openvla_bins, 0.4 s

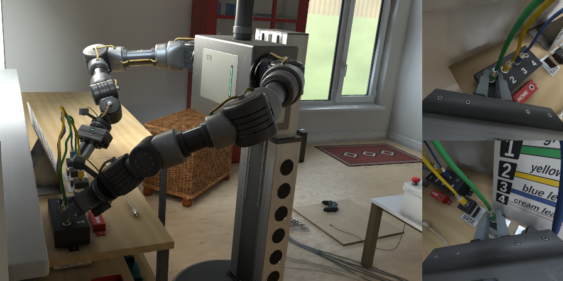R -423 63 1474, -40 79 -46, -88 -19 43, 16. L -351 180 1141, -75 50 44, 37 -24 90, 16. Base. Camera 601, 7 -96 -29

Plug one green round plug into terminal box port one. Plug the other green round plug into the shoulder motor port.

127 138 131 130 129 127 0 127 138 131 127 128 126 0 128 128 128
